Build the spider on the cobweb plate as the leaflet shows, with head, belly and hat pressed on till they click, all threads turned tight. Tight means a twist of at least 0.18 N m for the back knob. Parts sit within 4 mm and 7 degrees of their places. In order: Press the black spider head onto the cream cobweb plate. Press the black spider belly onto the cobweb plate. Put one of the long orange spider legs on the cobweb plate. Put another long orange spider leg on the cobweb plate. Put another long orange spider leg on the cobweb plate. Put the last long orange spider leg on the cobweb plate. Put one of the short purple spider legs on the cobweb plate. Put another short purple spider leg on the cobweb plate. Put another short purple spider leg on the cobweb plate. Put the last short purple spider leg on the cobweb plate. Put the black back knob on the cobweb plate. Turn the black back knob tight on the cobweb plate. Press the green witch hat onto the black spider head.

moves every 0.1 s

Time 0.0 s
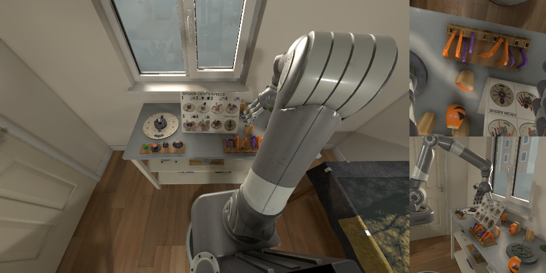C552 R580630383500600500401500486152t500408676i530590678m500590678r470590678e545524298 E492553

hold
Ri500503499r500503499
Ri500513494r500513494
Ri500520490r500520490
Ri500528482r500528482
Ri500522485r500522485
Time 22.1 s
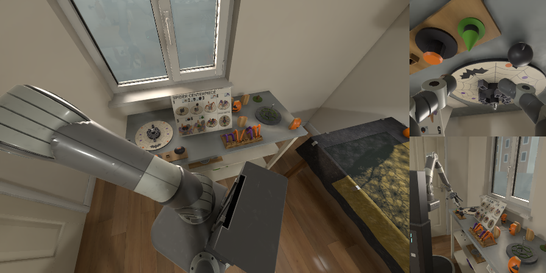C552 R402682362520582554406501533054t500460676i530623659m500537678r470625657e433541290 E437553

R470517515517497498500
R471515511514498499500
R476512508511498499500
R480510506507498500500
R487508504504499501500
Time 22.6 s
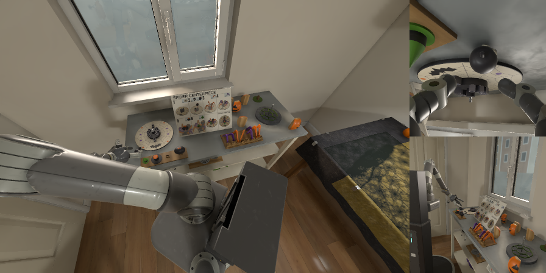C552 R388688367520570569405497530054t500460676i530623659m500537678r470625657e415558280 E437553

R493505502503499500500
R496502501
hold
hold
hold
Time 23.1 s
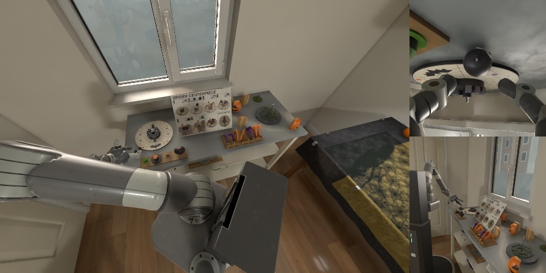C552 R387689368519568571405496530054t500460676i530623659m500537678r470625657e413561279 E437553

hold
hold
hold
R501500500
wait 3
R500502500
R500505500
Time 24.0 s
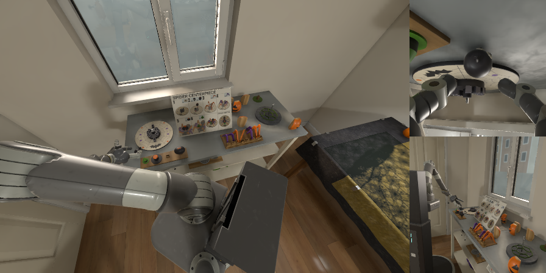C552 R387690368519568571405496530054t500460676i530623659m500537678r470625657e413561279 E437553

R500508501
R500510501
R500511500500501500500
R500511500
R500509500
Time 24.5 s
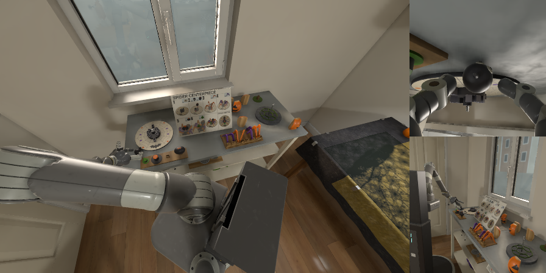C552 R387696368520568570405497531054t500460676i530623659m500537678r470625657e410566279 E437553

R500508500500500499500
R500505500
R500503500
R500502500
hold
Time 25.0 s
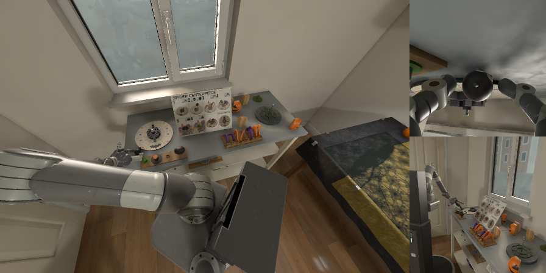C552 R387698368521568570405497531054t500460676i530623659m500537678r470625657e409568279 E437553

hold
hold
Rt500506499i500502498m500496500
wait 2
Rt500505500m500496501
Rt500504500m500496500
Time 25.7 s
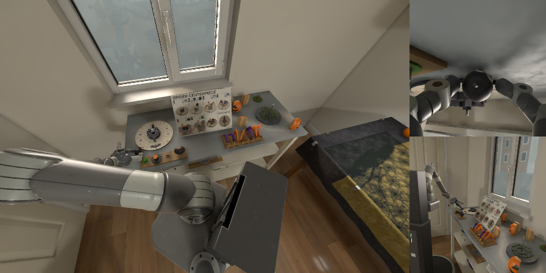C552 R387698368521568570405497530044t500466676i530622660m500533678r470625657e409568279 E437553

Rt500504500m500496500
Rt500505500m500495500
Rm500495500
Rt500500501m500499500
Rt500503499i500502498m500494498r500498502
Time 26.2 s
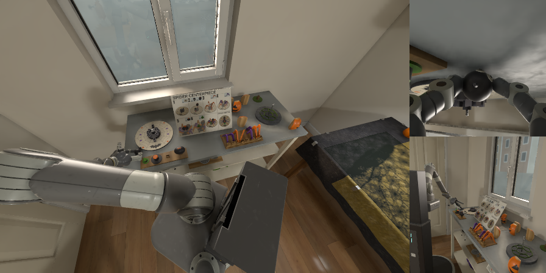C552 R387698368521568570405497530036t500469676i530622660m500529678r470625657e409568279 E437553

Rt500507498i500498502m500489497r500493506
Rt500510497i500494505m500486496
Rt500509497i500492507r500492506
Rt500510497i500491506m500485496r500492506
Ri500493505r500492506
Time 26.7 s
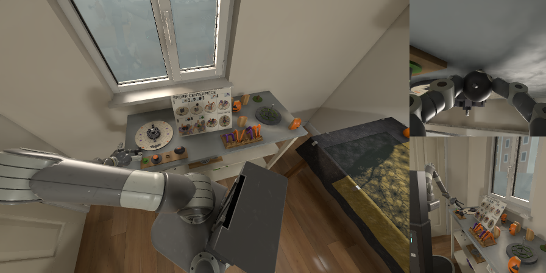C552 R387698368521568570405497530034t500471675i530613667m500528678r470615664e409568279 E437553

Ri500493504r500492505
Ri500492505r500492505
R500498500r500492505
R501494500i500493504r500492505
R501491500r500492504
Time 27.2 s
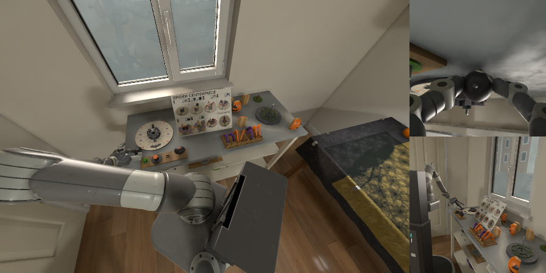C552 R387697368521568570405497530033t500471675i530604672m500528678r470604672e410567279 E437553

R500490500
R500490500i500497501r500496502
R500492500i500497501r500496502
R500495500
Ri500496502
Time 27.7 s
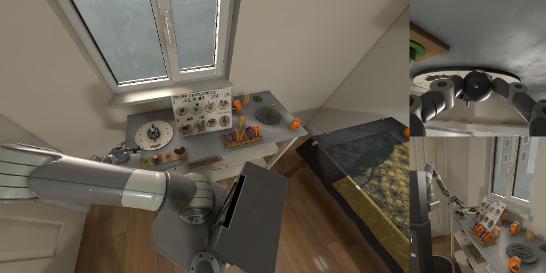C552 R387692368521568570405497530033t500471675i530598675m500528678r470596676e412564279 E437553

hold
hold
Rt500516495i500502499m500475491r500503498
Rt500524491m500463484
Rt500525491i500501499m500462483r500501499
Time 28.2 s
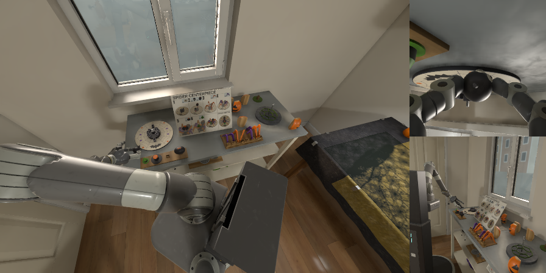C552 R387692368521568570405497531032t500472675i530597675m500527678r470597675e412564279 E437553

Rt500526490i500499500m500462482
Rr500498501
Ri500499501
hold
R500495500
R500489500
R501481500
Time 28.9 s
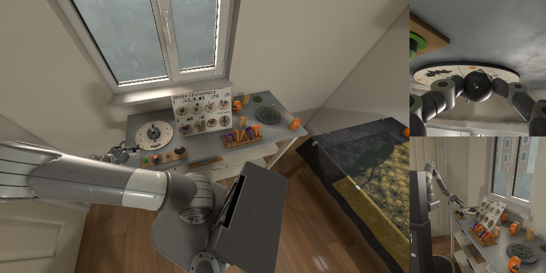C552 R387689368521568570405497530031t500472675i530595676m500527678r470595676e413562279 E437553

R501475501
R501473505497499496500
R503475509493497491500
R505481514488496486500
R505486517485494483500
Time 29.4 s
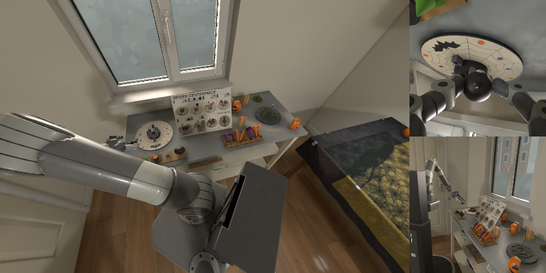C552 R389676372528573562404516524031t500472675i530595676m500527678r470595676e420552287 E437553

R507490519482493483500
R509493519480492483500
R510494520478492484500
R510495519477491485500
R512497519475490487500
